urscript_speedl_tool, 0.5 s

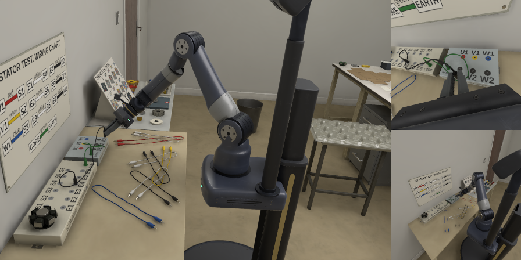R -335 676 1381, -69 63 -36, -45 2 89, 11. Base. Camera 794, 3 42 91, 100 -7 0

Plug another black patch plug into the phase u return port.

speedl(in_tool([0.002, 0.014, 0.099, 0.01, 0.03, -0.04]), a=5)
rq_move(255)
set_base([0.000, 0.000, 0.000])
